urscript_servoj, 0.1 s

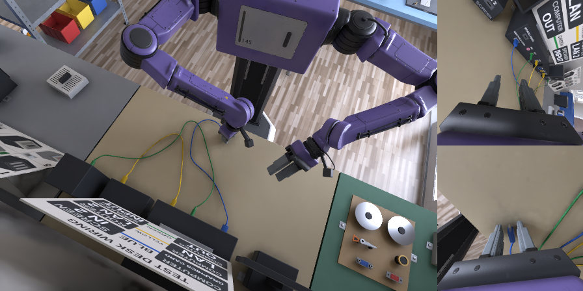R joints 94 21 65 112 63 84 5, 363 -32 17, -5 -7 -100, 87 -49 -1, 31. L joints 80 75 84 130 50 34 74, 499 151 139, 57 -55 -61, 1 -74 68, 41. Torso joints 738. Base. Camera 777 -4 869, -39 -6 -92, -29 96 6
servoj([1.6435, 0.3583, 1.1301, 1.9490, 1.1077, 1.4625, 0.0900]) # right
rq_move(172) # right
servoj([1.4040, 1.3153, 1.4575, 2.2628, 0.8684, 0.5883, 1.2991]) # left
rq_move(145) # left
set_torso([0.738])
set_base([0.000, 0.000, 0.0000])

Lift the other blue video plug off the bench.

rq_move(255) # right
